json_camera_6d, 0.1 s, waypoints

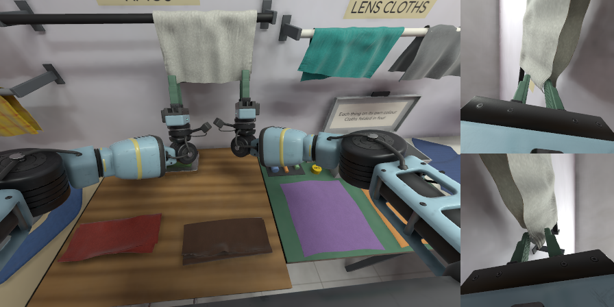R 42 -228 461, -3 -96 -26, 6 26 -96, 30. L -160 -205 445, -4 -97 -26, -9 -25 96, 30. Base. Head -5 45. Camera 1315, 0 -71 -71
{"right": {"position": [0.042, -0.228, 0.461], "rotation": [-0.998, 0.041, -0.053, 0.062, 0.261, -0.963], "gripper": 0.030}, "left": {"position": [-0.160, -0.205, 0.445], "rotation": [0.995, -0.062, 0.073, -0.086, -0.254, 0.963], "gripper": 0.030}, "base": [0.000, 0.000, 0.000], "head": [-0.086, 0.787]}

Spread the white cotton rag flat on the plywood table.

{"right": {"position": [0.042, -0.234, 0.455], "rotation": [-0.998, 0.041, -0.053, 0.062, 0.261, -0.963], "gripper": 0.030}, "left": {"position": [-0.160, -0.210, 0.441], "rotation": [0.995, -0.063, 0.073, -0.086, -0.254, 0.963], "gripper": 0.030}, "base": [0.000, 0.000, 0.000], "head": [-0.086, 0.787]}
